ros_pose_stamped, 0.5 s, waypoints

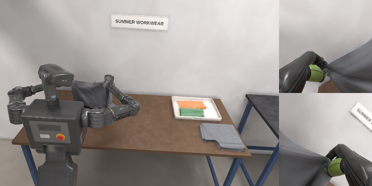R 673 -179 297, 57 6 -82, 81 8 58, 0, tips 15 46 120, 16 61 125, 3 58 124, -13 54 121, -28 56 109. L 684 136 282, 57 -3 -82, -82 2 -57, 0, tips 20 -50 120, 22 -60 127, 4 -50 123, -12 -50 121, -27 -52 110. Base. Camera -867 -458 1154, 85 0 -52, 3 -100 5
right_pose: {position: {x: 0.6734, y: -0.1789, z: 0.2966}, orientation: {x: 0.639, y: 0.708, z: 0.223, w: 0.204}}
right_gripper: {position: 0.0000}
right_thumb: {thumb_x: 0.0148, thumb_y: 0.0464, thumb_z: 0.1203}
right_index: {index_x: 0.0162, index_y: 0.0609, index_z: 0.1249}
right_middle: {middle_x: 0.0033, middle_y: 0.0576, middle_z: 0.1240}
right_ring: {ring_x: -0.0129, ring_y: 0.0536, ring_z: 0.1215}
right_little: {little_x: -0.0280, little_y: 0.0565, little_z: 0.1094}
left_pose: {position: {x: 0.6843, y: 0.1362, z: 0.2819}, orientation: {x: -0.666, y: 0.684, z: -0.218, w: 0.203}}
left_gripper: {position: 0.0000}
left_thumb: {thumb_x: 0.0199, thumb_y: -0.0496, thumb_z: 0.1204}
left_index: {index_x: 0.0219, index_y: -0.0601, index_z: 0.1267}
left_middle: {middle_x: 0.0043, middle_y: -0.0498, middle_z: 0.1226}
left_ring: {ring_x: -0.0124, ring_y: -0.0497, ring_z: 0.1215}
left_little: {little_x: -0.0272, little_y: -0.0518, little_z: 0.1095}
base: {forward: 0.0000, left: 0.0000, turn_left: 0.000}

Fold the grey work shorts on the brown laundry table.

right_pose: {position: {x: 0.6737, y: -0.1795, z: 0.2963}, orientation: {x: 0.639, y: 0.707, z: 0.223, w: 0.204}}
right_thumb: {thumb_x: 0.0204, thumb_y: 0.0731, thumb_z: 0.1044}
right_index: {index_x: 0.0194, index_y: 0.0381, index_z: 0.1157}
right_middle: {middle_x: 0.0044, middle_y: 0.0491, middle_z: 0.1203}
right_ring: {ring_x: -0.0129, ring_y: 0.0540, ring_z: 0.1215}
right_little: {little_x: -0.0279, little_y: 0.0570, little_z: 0.1094}
left_pose: {position: {x: 0.6849, y: 0.1346, z: 0.2807}, orientation: {x: -0.666, y: 0.684, z: -0.218, w: 0.203}}
left_thumb: {thumb_x: 0.0205, thumb_y: -0.0763, thumb_z: 0.1034}
left_index: {index_x: 0.0198, index_y: -0.0326, index_z: 0.1145}
left_middle: {middle_x: 0.0047, middle_y: -0.0453, middle_z: 0.1203}
left_ring: {ring_x: -0.0124, ring_y: -0.0501, ring_z: 0.1215}
left_little: {little_x: -0.0271, little_y: -0.0518, little_z: 0.1095}
base: {forward: 0.0001, left: -0.0001, turn_left: 0.000}
